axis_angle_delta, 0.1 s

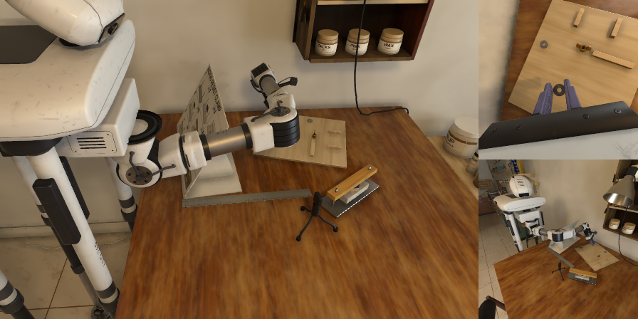R 690 463 884, 48 18 -86, 33 -94 -1, 23. Base. Camera 444 -659 1616, 4 76 -65, 100 -5 0

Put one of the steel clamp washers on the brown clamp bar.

position: -3.8 -4.2 1.2; rotation: -0.09 0.05 -0.99 6.0; gripper: 2.0
base: 0.0 0.0 0.0
